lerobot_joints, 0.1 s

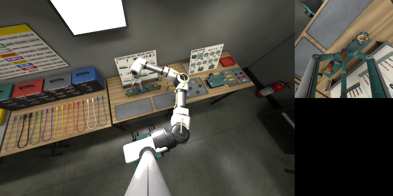R joints 88 33 -84 85 -93 94 -141, 561 -90 173, 0 0 -100, 98 22 0, 20, tips 0 -17 200, 15 9 200, -14 8 199. Torso joints 392. Base. Camera 50 -24 1074, 38 -12 -92, -30 -95 0
{"j1.pos": 87.9, "j2.pos": 33.3, "j3.pos": -84.3, "j4.pos": 85.4, "j5.pos": -93.3, "j6.pos": 93.7, "j7.pos": -140.8, "grip.pos": 12, "thumb_x.pos": 0.0, "thumb_y.pos": -16.7, "thumb_z.pos": 199.8, "index_x.pos": 14.5, "index_y.pos": 8.5, "index_z.pos": 199.6, "middle_x.pos": -14.1, "middle_y.pos": 8.2, "middle_z.pos": 199.3, "t1.pos": 392.1, "forward.pos": 0.0, "left.pos": 0.0, "turn_left.pos": 0.0}

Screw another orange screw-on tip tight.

{"j1.pos": 88.0, "j2.pos": 33.4, "j3.pos": -84.4, "j4.pos": 85.4, "j5.pos": -93.1, "j6.pos": 93.6, "j7.pos": -159.0, "grip.pos": 6, "thumb_x.pos": 0.0, "thumb_y.pos": -10.6, "thumb_z.pos": 199.8, "index_x.pos": 10.5, "index_y.pos": 5.5, "index_z.pos": 199.6, "middle_x.pos": -10.1, "middle_y.pos": 6.2, "middle_z.pos": 199.2, "t1.pos": 392.1, "forward.pos": 0.0, "left.pos": -0.2, "turn_left.pos": 0.0}
